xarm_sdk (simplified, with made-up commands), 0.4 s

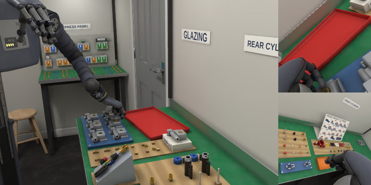R 460 -217 511, 0 0 -100, 100 0 0, 96, tips 15 -12 123, 21 106 124, 4 106 125, -13 107 122, -28 104 102. L 336 364 38, 1 1 -100, -74 -67 -2, 5, tips 18 -32 107, 18 -59 108, 6 -45 65, -10 -41 58, -21 -41 52. Base. Camera 1046 -774 566, -43 86 -27, 90 44 -3
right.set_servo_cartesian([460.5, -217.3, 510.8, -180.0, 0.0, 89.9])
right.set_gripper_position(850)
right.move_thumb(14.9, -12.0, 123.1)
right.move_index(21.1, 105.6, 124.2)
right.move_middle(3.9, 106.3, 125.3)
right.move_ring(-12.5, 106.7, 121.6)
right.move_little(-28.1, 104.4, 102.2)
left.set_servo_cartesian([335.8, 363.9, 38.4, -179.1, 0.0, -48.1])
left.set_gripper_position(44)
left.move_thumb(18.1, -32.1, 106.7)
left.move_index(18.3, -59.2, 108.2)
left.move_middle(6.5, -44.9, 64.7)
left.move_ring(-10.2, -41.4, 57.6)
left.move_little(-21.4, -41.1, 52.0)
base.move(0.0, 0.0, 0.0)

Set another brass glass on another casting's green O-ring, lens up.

left.set_servo_cartesian([336.0, 364.0, 34.7, -179.1, 0.0, -48.1])
left.set_gripper_position(0)
left.move_thumb(18.4, -35.6, 104.5)
left.move_index(19.2, -54.0, 105.9)
left.move_middle(6.5, -45.0, 64.7)
left.move_ring(-10.4, -41.6, 57.5)
left.move_little(-20.8, -41.2, 52.4)
